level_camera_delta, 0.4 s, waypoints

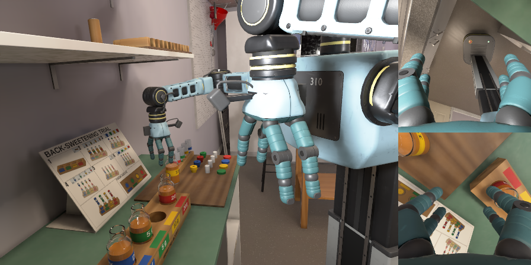R -156 309 878, 0 100 -1, 52 -1 -86, 63, tips 18 -40 131, 19 39 131, -19 39 131, -19 -40 131. L 97 154 352, 0 100 0, -26 0 96, 112, tips 19 66 131, 19 -66 131, -19 -66 131, -19 66 131. Base. Camera 485, -2 25 97, 100 6 0

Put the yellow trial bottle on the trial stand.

R514523649501499499500i500500500m500500500r500500500 L500500500500500500500 B500500500
